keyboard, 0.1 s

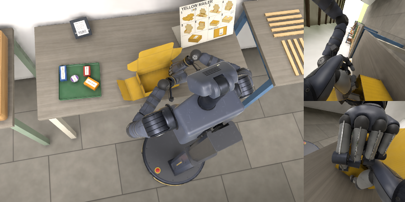R 257 1512 747, -4 100 -1, -93 -4 -36, 4, tips 16 41 121, 21 59 124, 4 60 123, -12 60 121, -27 60 109. L 291 1450 707, 19 80 58, -93 33 -15, 4, tips 15 -34 104, 18 -63 108, 6 -43 75, -10 -40 66, -22 -39 60. Base. Camera 1534, 6 94 35, 100 -6 0

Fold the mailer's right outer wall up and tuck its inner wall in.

R> x4 L> z3 thumb 1 0 0
